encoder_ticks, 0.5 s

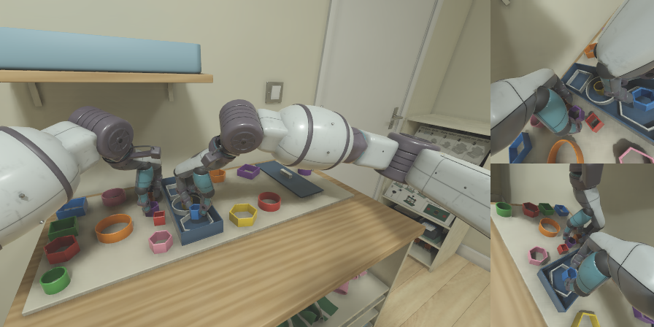R joints 124 29 -77 109 65 -77 48, 726 88 957, 0 0 -100, 84 54 0, 13, tips 22 35 152, 23 81 154, 9 56 78. L joints 118 50 -72 100 73 -69 24, 832 187 942, 0 1 -100, -90 44 0, 31, tips 22 -22 153, 22 -93 154, 9 -54 93. Torso joints 291. Base. Camera 253 195 1288, 81 -42 -40, -45 -89 4
3454,2376,1167,3291,2785,1177,2598,13,22,35,152,23,81,154,9,56,78,3395,2619,1229,3189,2875,1260,2319,31,22,-22,153,22,-93,154,9,-54,93,291,0,0,2048

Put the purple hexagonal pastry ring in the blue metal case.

3437,2380,1146,3298,2759,1197,2604,0,22,43,150,25,72,152,9,56,78,3378,2621,1227,3190,2863,1276,2326,31,22,-22,153,22,-93,154,9,-54,92,291,0,0,2048
